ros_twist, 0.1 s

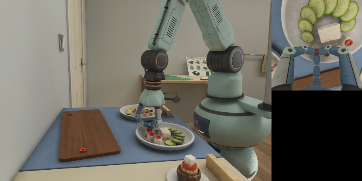R 346 131 31, 0 0 -100, 72 70 0, 12, tips 0 -14 132, 12 7 132, -12 7 132. Base. Camera 525 780 309, -17 -96 -20, -98 17 3

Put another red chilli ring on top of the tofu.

twist: {linear: {x: 0.000, y: 0.000, z: 0.000}, angular: {x: 0.00, y: 0.00, z: 0.00}}
gripper: {position: 0.008}
thumb: {thumb_x: 0.000, thumb_y: -0.015, thumb_z: 0.009}
index: {index_x: 0.011, index_y: 0.013, index_z: 0.011}
middle: {middle_x: -0.020, middle_y: 0.014, middle_z: 0.018}
cmd_vel: {linear: {x: 0.000, y: 0.000}, angular: {z: 0.00}}
